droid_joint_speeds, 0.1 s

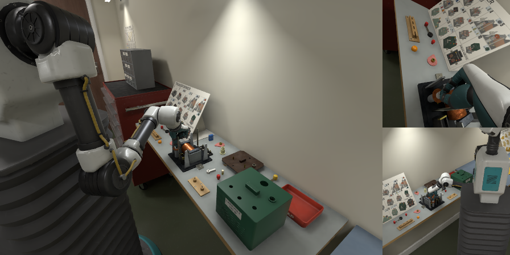R joints -14 11 119 13 -67 -3, 371 -257 879, 2 0 -100, 99 14 2, 0, tips 14 39 125, 18 47 124, 7 44 67, -10 41 60, -21 40 54. Torso joints 455. Base. Camera -299 -576 1333, 84 30 -44, 33 -94 -3

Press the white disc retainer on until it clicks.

[0.00, 0.06, 0.17, 0.03, -0.15, 0.07, 1.00, -0.003, -0.040, 0.018, -0.009, 0.033, 0.014, 0.000, 0.000, 0.000, 0.000, 0.000, 0.000, 0.000, 0.000, 0.000, 0.000, 0.000, 0.000, 0.00]
